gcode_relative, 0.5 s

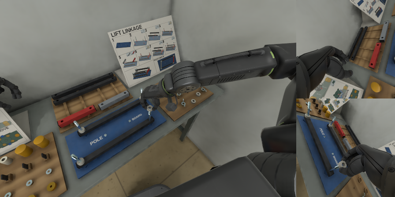R 404 -136 133, 0 0 -100, 71 71 0, 16, tips 12 24 104, 20 53 105, 5 51 105, -8 35 47, -18 35 43. L 516 289 223, 0 0 -100, -95 32 0, 27, tips 12 -19 105, 20 -59 105, 6 -59 106, -8 -34 55, -17 -32 50. Base. Head -20 50. Camera 125 -26 541, 60 -22 -77, -34 -94 0

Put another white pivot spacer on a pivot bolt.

T1 G91 G1 X-1.0 Y0.0 Z-10.7 A-0.5 B0.2 C0.0 S1.1
T2 G91 G1 X0.0 Y0.0 Z0.0 A0.0 B0.0 C0.0 S26.8
